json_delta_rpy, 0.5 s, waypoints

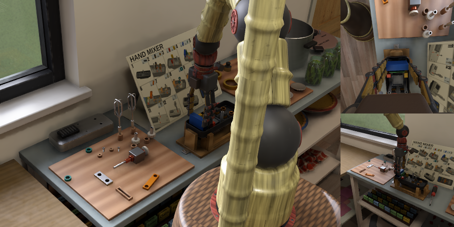R 506 -433 130, 0 1 -100, 100 -7 0, 67. Base. Camera -300 695 1038, 53 -64 -55, -75 -66 5

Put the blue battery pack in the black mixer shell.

{"arm": {"position": {"x": -0.8, "y": 2.2, "z": -5.1}, "grip": 0.43}, "base": {"forward": 0.1, "left": -0.1, "turn_left": 0.0}}
